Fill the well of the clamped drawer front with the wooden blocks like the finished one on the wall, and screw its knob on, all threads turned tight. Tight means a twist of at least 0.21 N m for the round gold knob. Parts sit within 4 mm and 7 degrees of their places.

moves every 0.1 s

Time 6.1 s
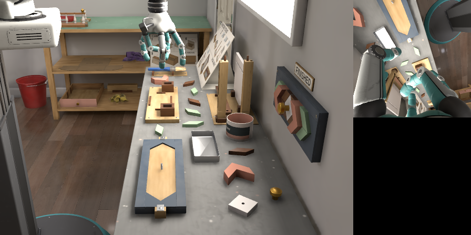C524 R487581549500600500477500597086t500449647i479507600m530541647r470541647l433478651e417446563

Ri501500493l520507501
Rl520507500
Rl520506498
Rl519506497
Rl519506496
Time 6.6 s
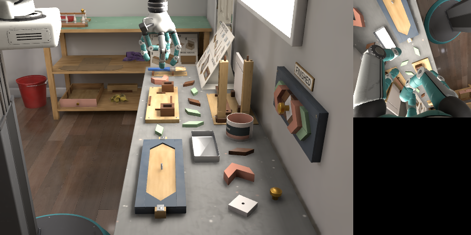C524 R487581549500600500477500597086t500449647i480507593m530541647r470541647l462487651e417446563

Rl518506494
Rl518506493
Rl517506492
Rl517505491
Rl516505490 B505502497
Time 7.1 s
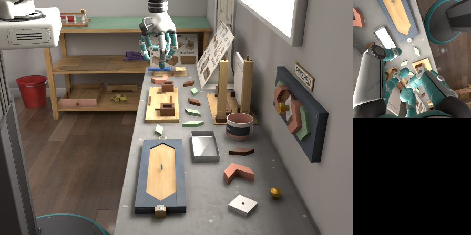C524 R487581549500600500477500597086t500449647i480507593m530541647r470541647l488496641e417446563

Rl515505489 B514505492
Rl514505488 B524508487
Rl513504487 B532511483
R502500501l512504486 B538514479
Rl511504485 B543515476
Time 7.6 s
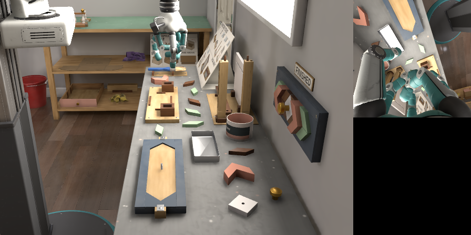C524 R498581550500600500482500598086t500449647i480507593m530541647r470541647l510503623e428446567

Rl510503485 B547516474
Rl509503485 B549516473
Rl508502486 B550517472
Rl507502486 B548516473
B544515476
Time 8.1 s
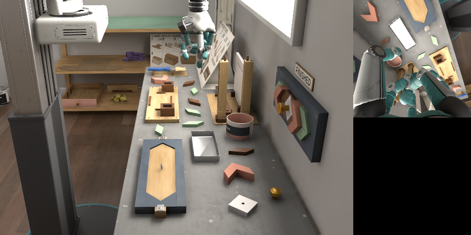C524 R517581551500600500492500600086t500449647i480507590m530541647r470541647l515505615e452446575

Rl506502487 B539513479
Rl506502487 B532511482
Rl506502487 B524509486
Rl506502487 B516506491
Rl506502487
